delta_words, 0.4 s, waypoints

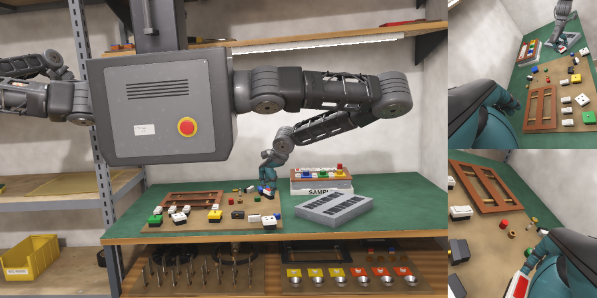R 127 433 1273, 0 100 -1, -40 1 92, 25, tips 15 19 124, 16 73 125, 6 45 63, -10 43 56. L -488 119 1311, -1 100 1, -92 0 -40, 96, tips 15 12 123, 21 -106 124, 4 -106 125, -13 -107 122. Base. Camera 538, -2 21 98, 100 8 0

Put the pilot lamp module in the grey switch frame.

R right 92 up 3 near 16 ccw 10 close 15t501519496i501481495m500500500r500500500 L right 0 tipaway 0 B500499500
